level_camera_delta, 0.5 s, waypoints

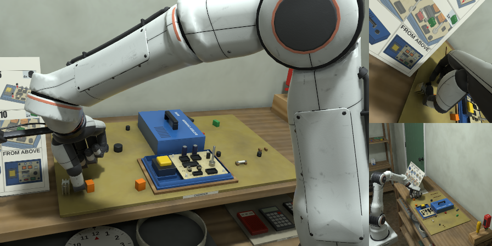R -194 477 695, 20 98 5, -24 0 97, 5, tips 24 47 154, 25 86 157, 9 62 105, -14 58 94, -31 55 84. Base. Camera 1310, 4 41 91, 100 -9 0

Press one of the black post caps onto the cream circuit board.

R500500500500500500495t500503500i500495500m500500499l500500500
